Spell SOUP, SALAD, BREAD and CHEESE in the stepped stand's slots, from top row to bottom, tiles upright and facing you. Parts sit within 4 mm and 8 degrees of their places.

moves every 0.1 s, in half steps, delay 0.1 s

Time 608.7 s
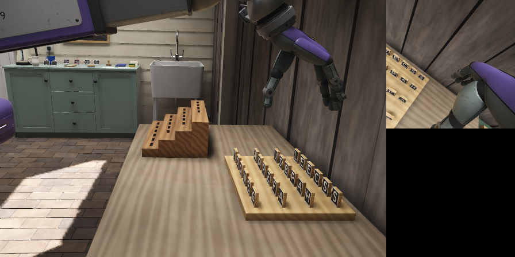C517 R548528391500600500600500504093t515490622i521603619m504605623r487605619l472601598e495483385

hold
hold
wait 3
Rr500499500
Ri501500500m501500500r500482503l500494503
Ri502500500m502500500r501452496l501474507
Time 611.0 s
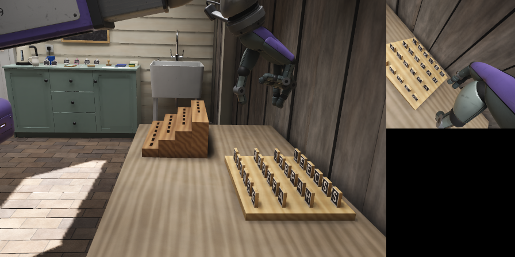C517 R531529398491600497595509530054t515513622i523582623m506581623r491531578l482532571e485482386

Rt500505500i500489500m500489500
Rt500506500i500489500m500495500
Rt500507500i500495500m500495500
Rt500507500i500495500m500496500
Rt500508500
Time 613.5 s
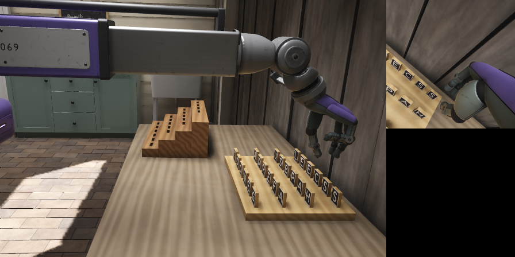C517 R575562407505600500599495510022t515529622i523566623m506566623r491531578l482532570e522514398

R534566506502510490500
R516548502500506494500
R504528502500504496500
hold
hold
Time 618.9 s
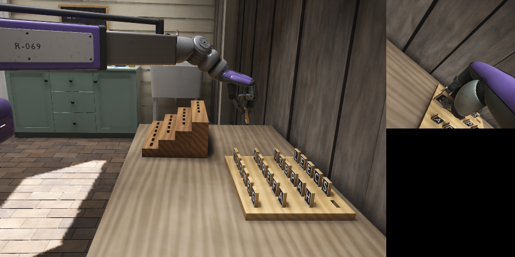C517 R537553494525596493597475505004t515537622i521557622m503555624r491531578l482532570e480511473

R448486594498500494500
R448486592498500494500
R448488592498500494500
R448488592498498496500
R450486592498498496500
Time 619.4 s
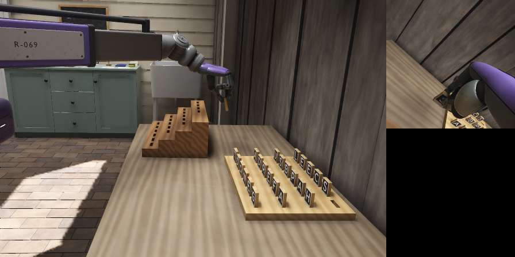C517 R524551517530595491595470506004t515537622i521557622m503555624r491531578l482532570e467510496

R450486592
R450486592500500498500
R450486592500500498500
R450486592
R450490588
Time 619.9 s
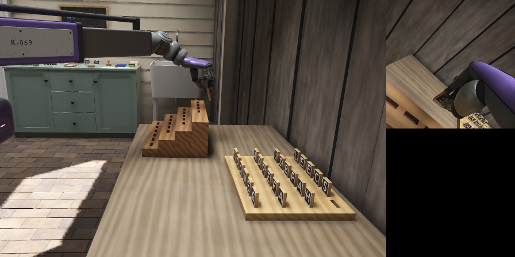C517 R511547543532594490595468506004t515537622i521557622m503555624r491531578l482532570e456508520

R456494580
R468506556
R482514532
R492512512
hold
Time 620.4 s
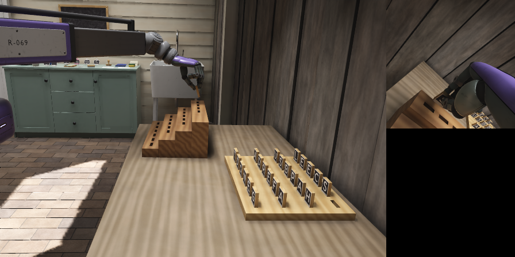C517 R504549557532594490595468506004t515537622i521557622m503555624r491531578l482532570e450510533

hold
hold
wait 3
R502498498
hold
hold
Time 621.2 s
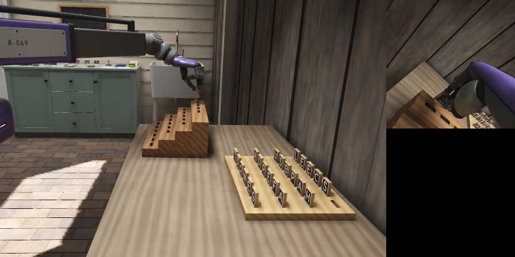C517 R504550557532594490595468506004t515537622i521557622m503555624r491531578l482532570e451510533

hold
R496512500498494502500
R494526502498490506500
R496520502
R498508500500498502500
R496502500
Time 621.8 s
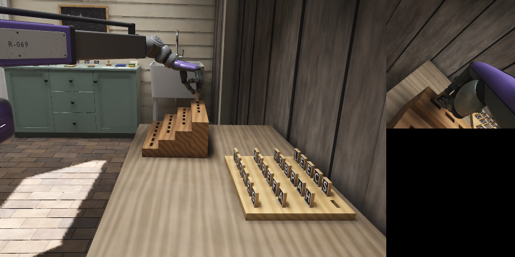C517 R503554558530595491595471511004t515537622i521557622m503555624r491531578l482532570e451512532

R496500500
R494500502
R494500502500500502500
R504502498506500514500
R516504492512502526500
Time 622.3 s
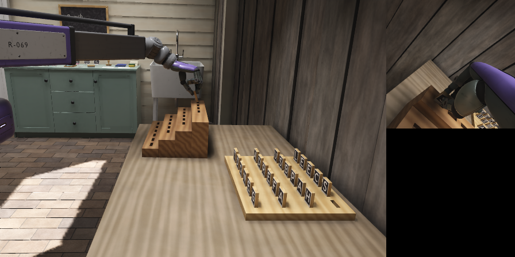C517 R503555558526596492596475511004t515537622i521557622m503555623r491531578l482532570e452512533

R520508488516502530500
R518510486516502528500
R510506490510500516500
R504500496504500506500
R500498498
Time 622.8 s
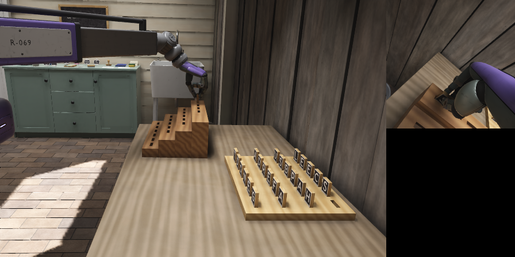C517 R505557557507600502599493508004t515537622i521557622m503555624r491531578l482532570e462508528

R500498498
Rt498492500i500503501m500504500
Rt498493499
Rt499492499i499503500
Rt499494500i499503501m500504500
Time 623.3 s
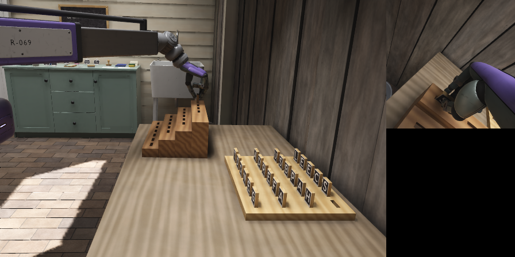C517 R506557557507600502599493508012t514531622i521559622m503558624r491531578l482532570e462508528

Rt499498500i500503501m501504500
Rt499501500i501503501
Rt500503500i501503501m501503500
Ri500502500m500502499
hold
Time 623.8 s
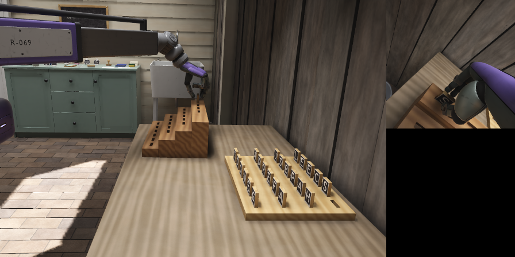C517 R506557557507600502599493508019t513530622i521564623m504563623r491531578l482532570e462508528

hold
hold
R500482498t502499500i503501500m502501500
R500466494
R506456470i502501500m502501500
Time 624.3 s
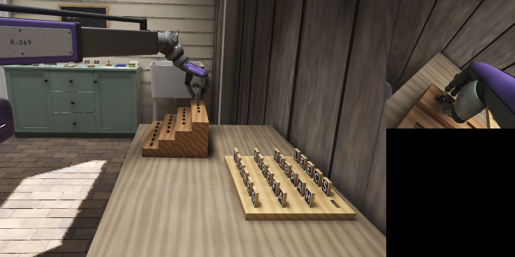C517 R506555557507600502599493508020t514530622i523565623m505565623r491531578l482532570e462505527

R512456444
R520472418
R524496404
R524510398
R524514400500502498500
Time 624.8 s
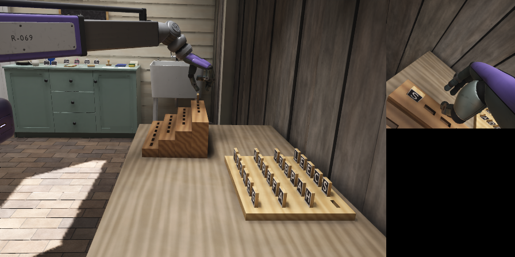C517 R511549535507600502599493508021t515529622i524565623m506565623r491531578l482532570e465502507

R524514398
R524514400
R524514400498502498500
R524514400
R524514400
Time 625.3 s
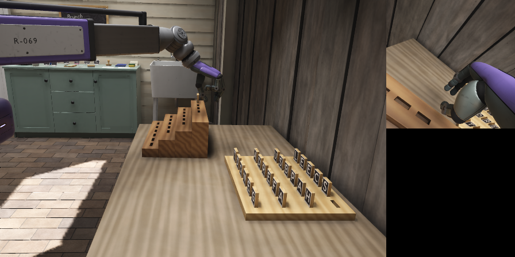C517 R517554511509600502599491506021t515529622i524565623m506565623r491531578l482532570e469506483

R524516400498502498500
R526516398
R524514398500502498500
R524514400
R524514398498502498500
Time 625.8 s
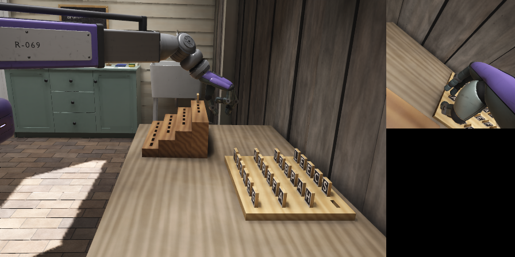C517 R524558484510600501599490505021t515529622i524565623m506565623r491531578l482532570e473510459

R524514400
R524516400
R524522400500502500500
R522530404
R518542418
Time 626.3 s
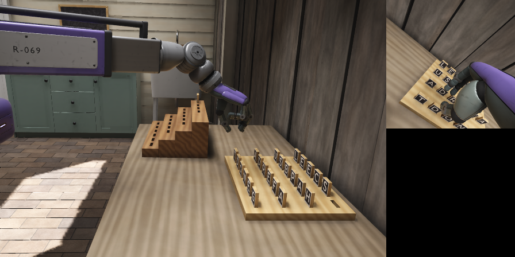C517 R532565454510599501599490504021t515529622i524565623m506565623r491531578l482532570e477516437

R516552434
R508548460
R502536482
R500518494
hold
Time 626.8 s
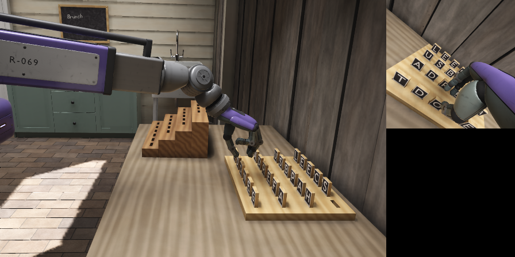C517 R534576445510599501599490504021t515529622i524565623m506565623r491531578l482532570e479525429

hold
hold
hold
R498512498
R498526498
R498528498
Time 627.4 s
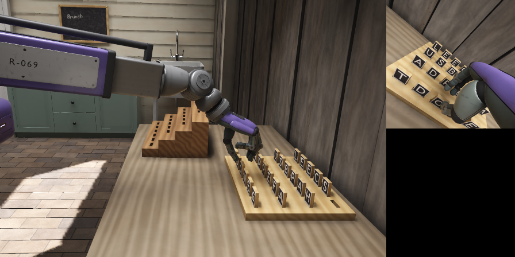C517 R534579445510599500599490504021t515529622i524565623m506565623r491531578l482532570e479527429

R498520498
R498510498
hold
hold
Rt501508500i498497499m498497500
Ri498497500
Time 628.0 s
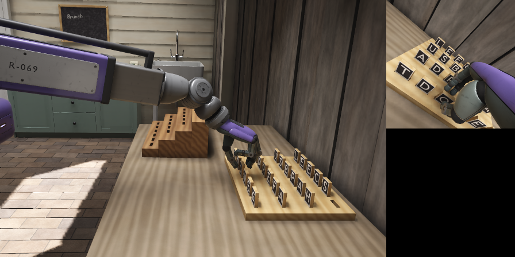C517 R534582445510599500599490504018t515531622i523565622m506565623r491531578l482532570e479530429

Rt501508500i498497499m498496500
R500498498t501505500i499497500m499496500
Rt500503500i500497499
Ri500497499m500496500
Rt500502500i500497500
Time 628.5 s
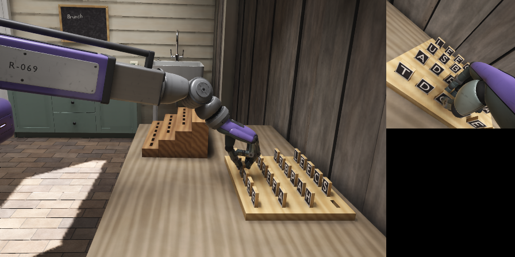C517 R534582445510599500599490504006t516538622i522560622m504559623r491531578l482532570e479530429

Rt500505499i500497500m500496500
Rt500507498i500497499
Rt500508497i499496499
Rt499507497i499497499m500496500
Rt499507497
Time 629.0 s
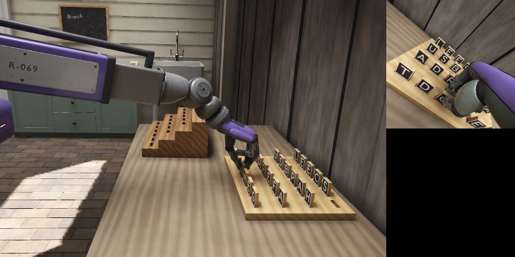C517 R534582445510599500599490504004t516539622i521559622m503558624r491531578l482532570e479530429

R498496498t499507497m501494498
R498482498
R498464500
R496436510
R492416524500500498500
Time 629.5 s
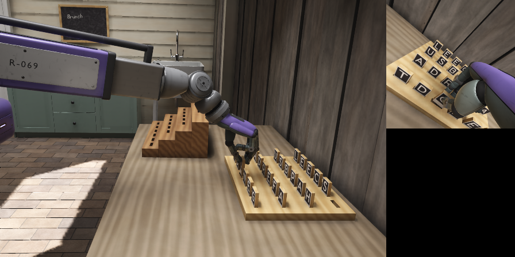C517 R534574446510599500599490504004t515539622i521559622m504557624r491531578l482532570e479523430

R484418546
R476428568500500498500
R470442588498500496500
R468456596498500494500
R468468598498498492500
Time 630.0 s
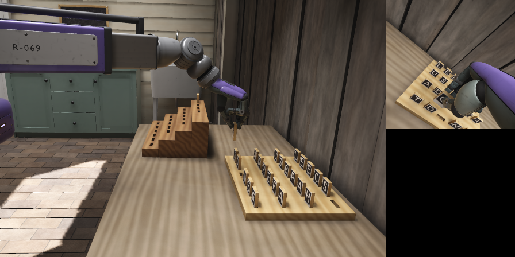C517 R528557466514599499599486504004t515539622i521559622m504557624r491531578l482532570e473510447

R466474598496498492500
R466478600496498490500
R466478604496498490500
R466480602496498490500
R466480600496498488500
